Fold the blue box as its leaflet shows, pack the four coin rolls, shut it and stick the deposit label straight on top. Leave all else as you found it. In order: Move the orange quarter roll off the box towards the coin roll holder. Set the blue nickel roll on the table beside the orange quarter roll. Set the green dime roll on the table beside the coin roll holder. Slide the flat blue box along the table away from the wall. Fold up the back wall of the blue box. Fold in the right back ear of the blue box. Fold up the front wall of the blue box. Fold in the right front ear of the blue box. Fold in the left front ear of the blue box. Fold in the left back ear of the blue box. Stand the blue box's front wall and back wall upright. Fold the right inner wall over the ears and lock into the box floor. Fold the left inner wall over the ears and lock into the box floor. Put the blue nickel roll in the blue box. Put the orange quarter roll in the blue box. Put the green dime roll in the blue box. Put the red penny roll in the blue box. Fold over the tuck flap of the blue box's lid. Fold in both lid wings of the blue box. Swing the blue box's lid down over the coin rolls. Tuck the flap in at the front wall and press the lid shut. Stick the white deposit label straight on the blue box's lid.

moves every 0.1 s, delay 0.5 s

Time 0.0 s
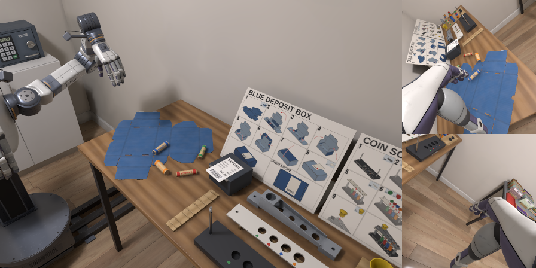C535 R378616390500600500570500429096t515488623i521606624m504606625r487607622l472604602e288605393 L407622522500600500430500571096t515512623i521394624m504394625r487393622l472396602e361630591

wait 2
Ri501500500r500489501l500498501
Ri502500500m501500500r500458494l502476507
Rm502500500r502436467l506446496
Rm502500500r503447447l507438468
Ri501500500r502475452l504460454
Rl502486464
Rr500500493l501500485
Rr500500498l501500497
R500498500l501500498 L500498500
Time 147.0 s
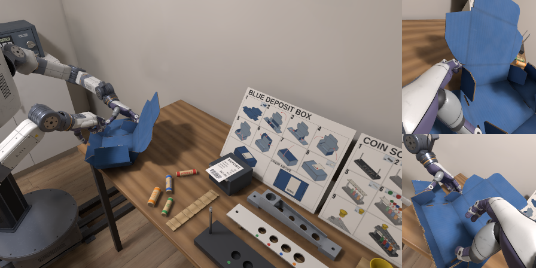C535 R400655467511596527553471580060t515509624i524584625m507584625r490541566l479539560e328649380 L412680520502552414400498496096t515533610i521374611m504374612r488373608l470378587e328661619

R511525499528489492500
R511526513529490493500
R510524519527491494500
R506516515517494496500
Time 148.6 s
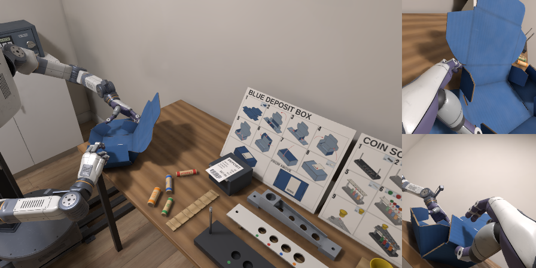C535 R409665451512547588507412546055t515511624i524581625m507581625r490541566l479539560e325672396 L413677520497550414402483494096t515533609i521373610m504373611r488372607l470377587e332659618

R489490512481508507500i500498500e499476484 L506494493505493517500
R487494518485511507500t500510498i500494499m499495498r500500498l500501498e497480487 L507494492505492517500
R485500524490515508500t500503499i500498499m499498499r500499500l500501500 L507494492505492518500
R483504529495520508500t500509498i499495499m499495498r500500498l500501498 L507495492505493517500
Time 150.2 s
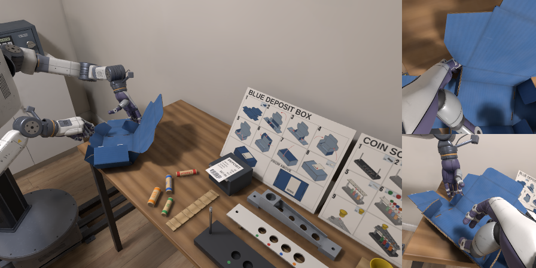C535 R384665485518590540585465539026t515526624i523567625m506567625r490541566l478539559e323667390 L418670514484553417436430468096t515533609i521374610m504373611r488372607l470377586e353650603

hold
R502506501500501499500t500502500i500498500m500499500 L500500499500501500500
R503514502500502498500t501510498i500495499m500495499r500500498l501500499 L501500496
R505520503500502498500t500504499i500498499m500498499r500499500l501500500 L502499494500502500500
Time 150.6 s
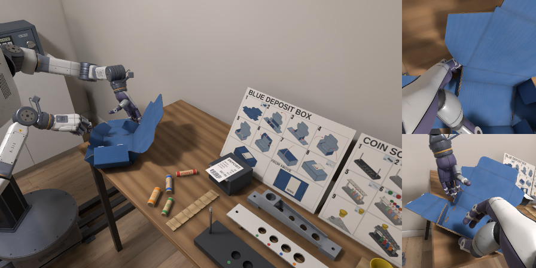C535 R380667494521589540593469519026t515526624i523567625m506567625r490541566l478539559e326675401 L418670514484553417436430468096t515533609i521374610m504373611r488372607l470377586e353650603

R507521503500502498500t501512497i499494498m500494498r500500498l500500498 L503499493500502500500
R509517502t499496502i500502501m500501501r500500501l500500501 L502499495
R510515502
R509511501t499493502
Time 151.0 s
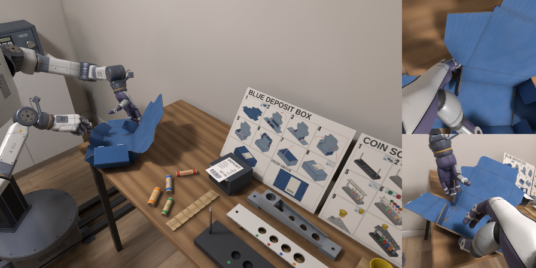C535 R380669494522589540593469519025t515527624i523566625m506567625r490541566l478539559e324676401 L418670514483553417436430468096t515533609i521374610m504373611r488372607l470377586e353650603

R505506501
hold
hold
Rt500506500i500494500m500495500 Li500500501
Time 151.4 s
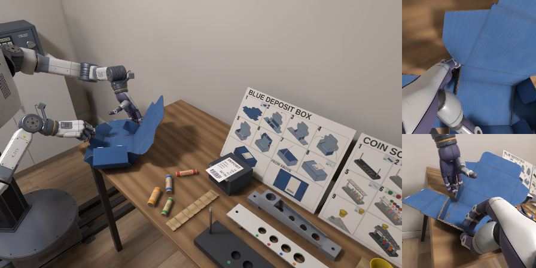C535 R384676495525589539593467517015t516533623i523563625m506563624r490540565l479539559e320679402 L419669512481553417436430470096t515533609i521374610m504373611r488372607l470377586e355650601

hold
Ri500494500m500495500
Rt500505500i500493500m500495500
Rt500504500i500494500m500495500
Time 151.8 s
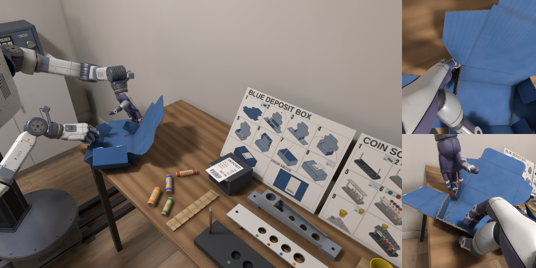C535 R385679495525589539593467517022t515529624i523565626m506565625r490540566l479539560e320679402 L419669512482553417436430470096t515533609i521374610m504373611r488372607l470377586e355650601

Rt500504500i500493500m500495500
Rt500505500i500494499m500495500
Rt500501499i500497499m500499499
Rt501511496i499494497m500495497r500500499l500500499
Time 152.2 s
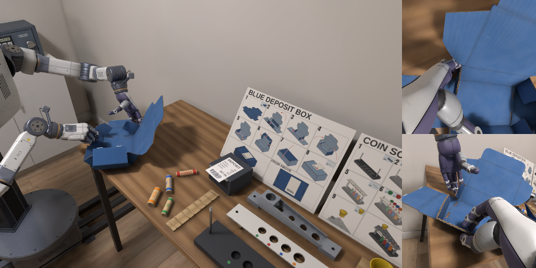C535 R385679495525589539593467517009t515535624i523559626m506559626r490540566l479539560e320679402 L419669512482553417436430470096t515533609i521373611m504373611r488372607l470377586e355650601

Rt502522491i497490496m499491495r500500497l500500497 Li500500499
Rt504529487i496487494m499488493l501500497
Rt504527487r500500497
R502500502500501501500t504526488i497486494m500488494r500500497l501501498 L499500500500501498500
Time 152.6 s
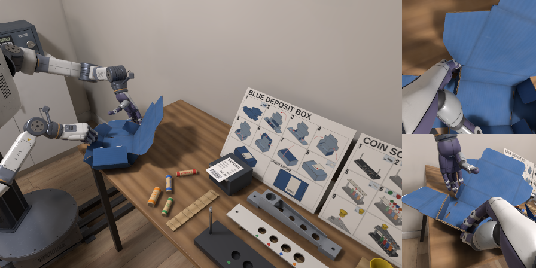C535 R385678495525589539593467517002t515537625i524553626m506555626r490540566l479539560e320679402 L419669512482553417436430470096t515533609i521373611m504373611r488372607l470377586e355650601

R505499506499502505500l500500498 L496500502501503495500
R508498510499504508500r500500497l500500498 L495500503501504492500
R510497512499504509500r500500497l500500498 L496502504501504491500i500501501
R511498512499504509500 L496503505501504491500e492500511
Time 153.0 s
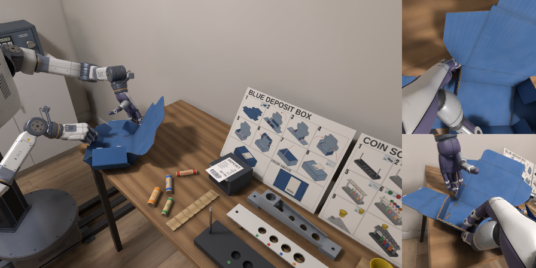C535 R385678495525588539593466517000t514540624i522552625m505554625r490540563l479539557e320679402 L419669512482553417436430470096t515533609i521374610m504373611r488372607l470377586e355650601

R511498511499504509500r500501497l500501498 L496503505501504491500e492499512
R511499511499504509500 L497503504501504491500i500502502
R512499511499504509500e521495520 L497504504501504491500
R512500511499504509500t504527487r499501499l500501498e520494519 L497504505500504491500i500503502
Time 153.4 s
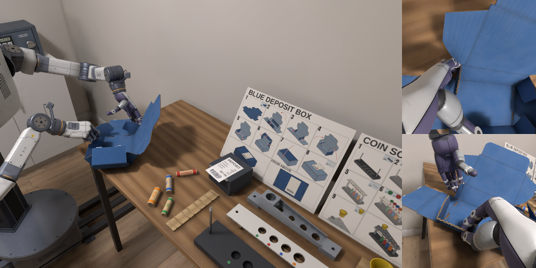C535 R388677499518591537596476512000t515539624i523552625m507553624r491540559l479540554e326680409 L417670513483556419426438472096t515533609i521372609m504373611r488372607l470377586e352651604

R512501511499504509500 L497505505500504491500
R511502510499504508500 L497505505500505491500i499504502
R511503510499504507500r500502499 L498505505500505491500
R509503509500504505500 L498505505500504492500i498504502
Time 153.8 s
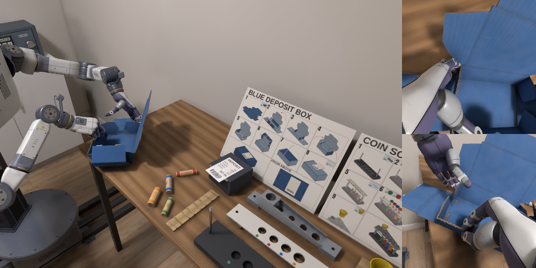C535 R392676502510593536599487507000t515539624i523551625m507552624r491541557l479541552e335679417 L416671515486559421419448475096t515533609i522372609m504373611r488372607l470377586e349651608

R506504509500504503500 L498505506500504492500
R504505509500504501500 L498506506499504491500m500501500
R503505510499504500500 L498506505499504491500i499505503
R503505508499504500500 L498505504499503493500
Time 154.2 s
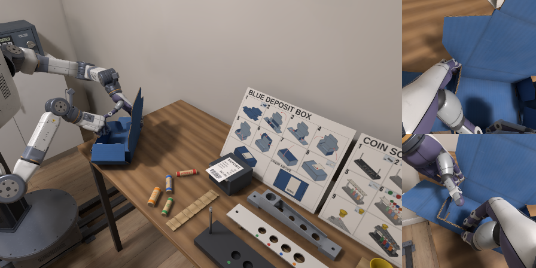C535 R396676507501594535600499501000t515539624i523551625m507552624r490543556l478541551e341677425 L415673517490561422410461481096t515533609i522372609m504372611r488372607l470377586e345652612

Lm501501501
hold
hold
R502505502 L500503499500501498500i499506504
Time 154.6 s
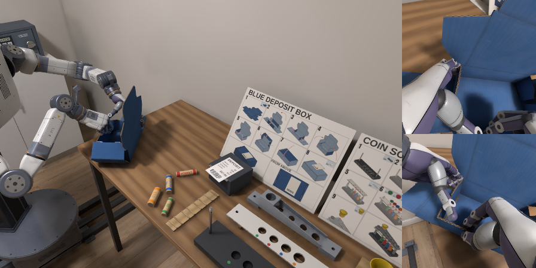C535 R397676509501594535600500496000t515539624i523551625m507552624r490543556l478541551e343677430 L415675520493562422405471485096t515533609i521373609m503373611r488372607l470377586e340654615

R502504502 L500505499500501495500m501502501
R502504501 L499506498500501494500
R503503501 L499506498500500494500
L499506498500500494500i500506503m501501500
L499506497500501493500
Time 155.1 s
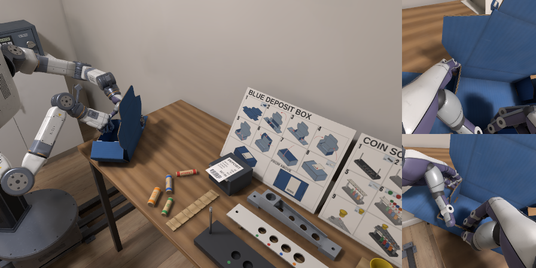C535 R397676510502594534600500494000t515540624i523551625m507552624r490543556l478541551e343677431 L414675520494562422404474487096t515533609i521373609m504373611r488372607l470377586e339654616

L499506497500501493500
L499507497500501494500m501500500
L499507497i501505503
R502503501t505527487i497487494m498491495 L499507497500500498500t495497502m500499500
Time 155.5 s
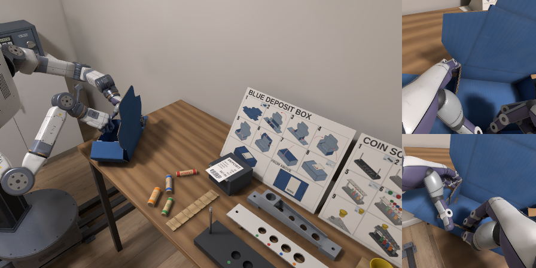C535 R398676510502594534600500494000t515540624i523552625m507552624r490543556l478541551e344676431 L415677520501563422402485487096t515533609i521373610m504374612r488372607l470377586e336656617

Lt493496502i502505503m499499500
Lt492496503
Li502504503
Rt503514495i499493497m500496498 Lt491495503
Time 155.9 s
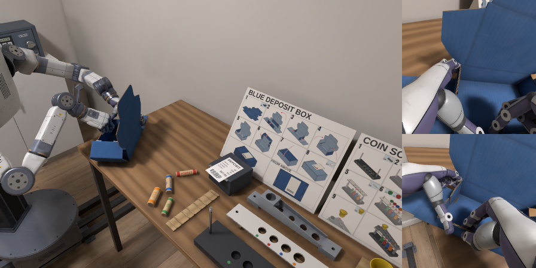C535 R398676510502594534600500494000t515539624i523551625m507552624r490543556l478541551e343676431 L415678520505563422401492488096t520535608i520374610m505374611r488372607l470377586e334658617

R502502501t501500500i501500500m501500500e503496495 Lt490495503
Rt500498500i500502500m500502500e505493492 Lt489494503
R502501500t500497500i500505500m500504500e506492492 Li502505503
R501500500t501491499i500512500m500512500r500499502l500499501e504494495 Lt489493504
Rt501488500i500514500m500512501r500496504l500498505 Lt489493504
R501499500i501510500r500499505l500499504 Lt489492504
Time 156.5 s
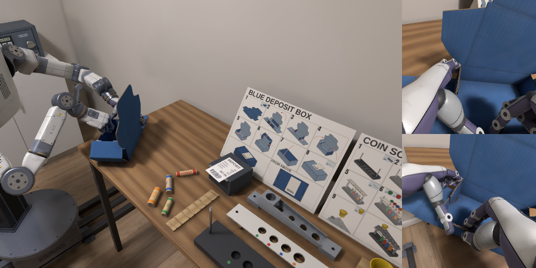C535 R398676511502594534600500494000t514538624i522552625m506552624r490543556l478541551e344676431 L414677520505562422401492487096t518535608i520374610m504373611r488372607l470377586e334658617

R501499500t500497500r500499503l500499503 Lt489492504
Rt500501500r500501505l501499504 Lt488491505i501504503
Rl501499504
Rl501500504 Lt488490505
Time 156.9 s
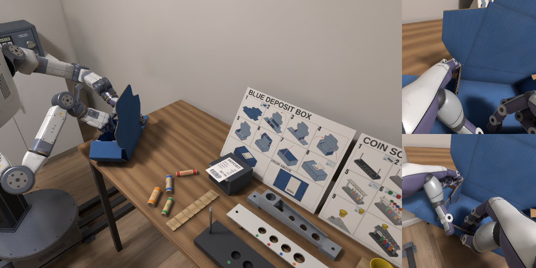C535 R398676511502594534600500494021t515528624i522564625m506564625r490541559l478540553e346673429 L414677520505562422401492488096t517535608i522374610m504373611r488372607l470377586e334658617

Rm500501500r500500502 Lt488490505
Rl500500501
Rr500499501 Lt488489506i500505503
Rr500499501
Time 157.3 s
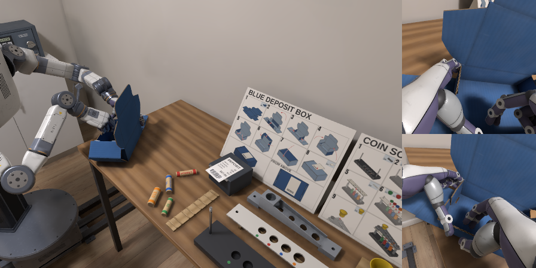C535 R398675511502594534600500494024t515527624i523566625m506566625r490541563l479539558e346673429 L414677520504562422401491487096t516535608i522374610m504373611r488372607l470377586e334658617

hold
R501501499 Lt488488506
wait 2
Lt488488506
hold
R502499499t500493500i500507500m500507500
R502486497t500482500i500518500m500518500
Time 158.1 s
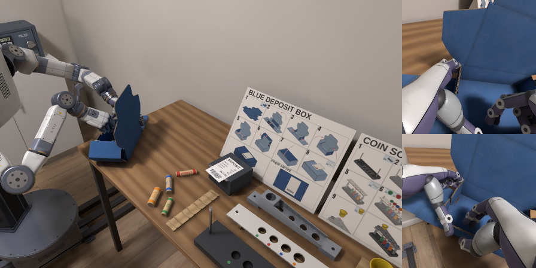C535 R398675511502594534600500494025t515527624i523566625m506567625r490540566l479539560e346673429 L414677520504562422401491488096t515534609i521373610m504373611r488372607l470377586e334658617

R502472494500501500500
R502468488499497498500
R501473481498491496500
R500481471496482493500
R499487465495476491500 Li500506502
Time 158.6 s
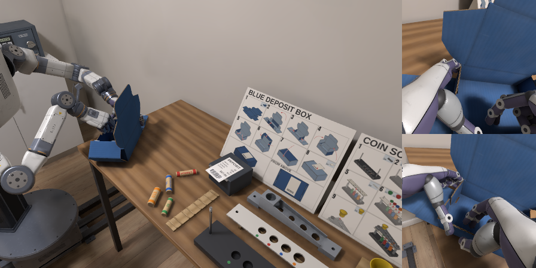C535 R398675510502594534600500494031t515524624i523569625m506570625r490540566l479539560e347672429 L414677520504562422401491488096t515533609i521373610m504373611r488372607l470377586e334657617

R498491462494473489500
R498491461494473489500
R498491461494472489500
R499491461495472489500 Li500504503
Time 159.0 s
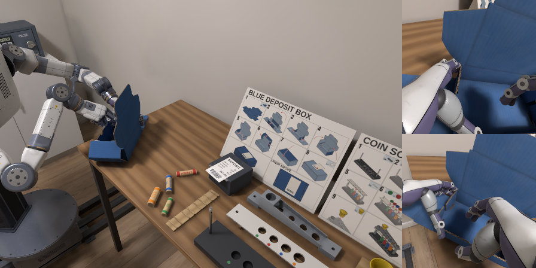C535 R398663505503595532600496502060t515509624i523584625m506584625r490540566l479539560e349667422 L414677520504562422401491488096t515533609i521373610m504373611r488372607l470377586e335657617

R499493460495473489500
R499495459497474489500
R499499458501476488500 Lt488490505i500504503
R501504458507478487500
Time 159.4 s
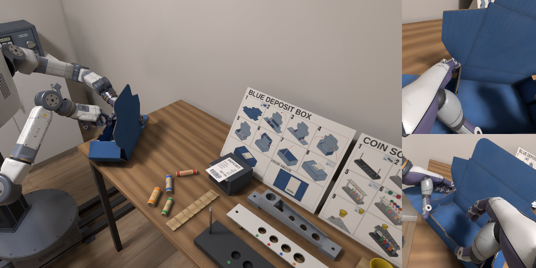C535 R397658489507596526590483539061t515509624i523584625m506585625r490540566l479539560e341662402 L414677519504562422401491488096t515533609i521375610m504373611r488372607l470377586e335657617

R503511456513482487500
R505516456519485487500
R507520463522487487500
R509522474525489487500
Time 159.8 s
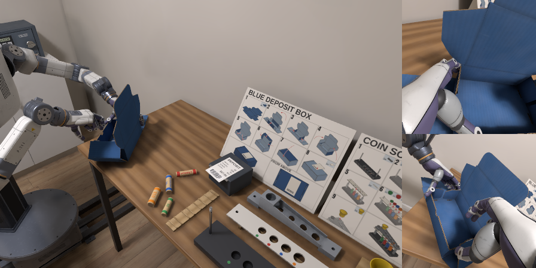C535 R396655472514596525565473571061t515509624i523584625m506585625r490540566l479539560e329657385 L414677520504562422401491488096t515533609i521374610m504373611r488372607l470377586e335657617

R511523489526490488500
R512523502527490489500
R513523512527490490500
R512521516525491491500
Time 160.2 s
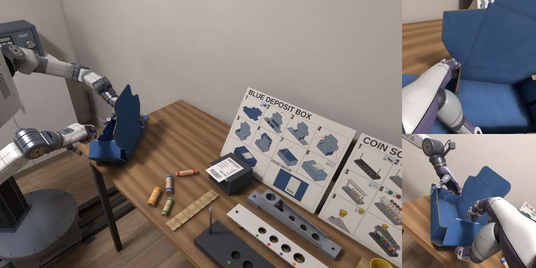C535 R398660454524582552537443574061t515509624i523584625m506585625r490540566l479539560e311662379 L414677519504562422401491488096t515533610i521374610m504373611r488372607l470377586e334657617

R508514513517495494500 Lt488491505
R504506506
hold
Lt488490505
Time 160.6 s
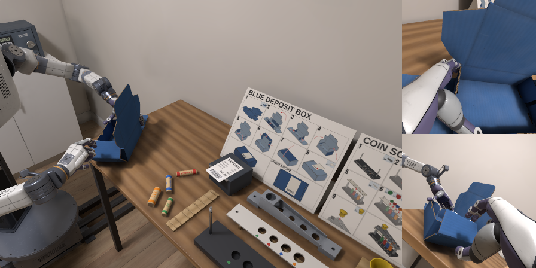C535 R402667453526553581517415550061t515509624i523584625m506585625r490540566l479539560e310679396 L414677519504562422401491488096t515533610i521374610m504373611r488372607l470377586e335657617

hold
R502502504t500505500i500498500m500499500 Lt489493502i501501500m500497497r500498498l499498498
R504505510t500510500i500496500m500496500r500500498l500500498 L502510498i501500499
R505506515498499501500t500504500i500498500m500499500r499500500l501500500 Lt489494502m500498498
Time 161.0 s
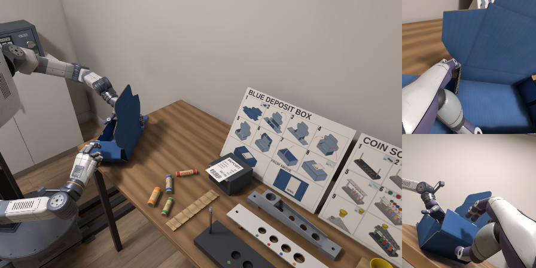C535 R404670457524538589510407537061t515509624i523584625m506585625r490540566l479539560e313684405 L414677519504562422401491488096t515534609i521374610m504373611r488372607l470377586e335657617

R506505516496498501500t500499500m500499500 L503510498i501500500r500499499
R506502515492497502500r500500501l500500501 L503510498
R505499514488495503500t500497500 Li501500500l500499499
R504496513485494503500
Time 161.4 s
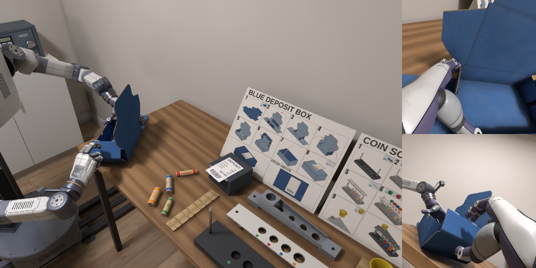C535 R404671459524539589510408537055t515513624i523582625m506584625r490540566l479539559e314684406 L414677519504562422401491488096t515535608i521373609m504371609r488371606l470377585e335658617

R504496512484494503500
R504497513483495503500 Li500501500
R504497513483495503500 Lt490492504
R504498514483495503500e521479491 Li500500501
